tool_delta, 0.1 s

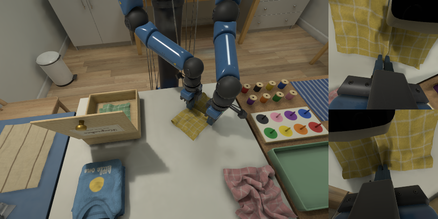R 103 595 445, 4 100 -4, -70 0 -72, 3. L 189 595 358, -4 100 3, 70 0 72, 8. Base. Camera 609, -3 81 58, 100 4 0

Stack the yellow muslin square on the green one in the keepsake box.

R500500501500500500502 L500501501500500500518 B500500500
